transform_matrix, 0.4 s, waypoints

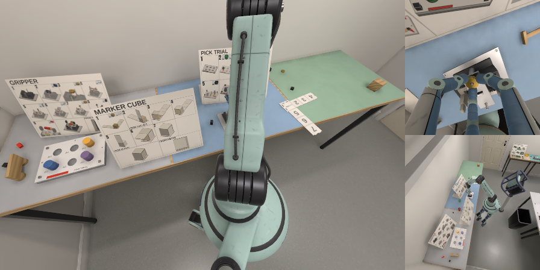R 126 -467 75, 0 0 -100, -98 21 0, 18, tips 0 -18 146, 14 8 146, -15 9 146. Base. Head -63 57. Camera 4 147 708, 25 -48 -84, -89 -46 0
matrix: -0.211 -0.977 -0.002 0.126 -0.977 0.211 0.004 -0.467 -0.004 0.003 -1.000 0.075; gripper: 0.018; thumb: 0.000 -0.018 0.146; index: 0.014 0.008 0.146; middle: -0.015 0.009 0.146
base: 0.000 0.000 0.000
head: -1.098 1.000

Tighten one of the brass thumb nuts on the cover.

matrix: -0.233 -0.972 -0.002 0.127 -0.972 0.233 0.004 -0.466 -0.003 0.003 -1.000 0.077; gripper: 0.013; thumb: 0.000 -0.019 0.146; index: 0.015 0.008 0.146; middle: -0.016 0.009 0.146
head: -1.096 1.000
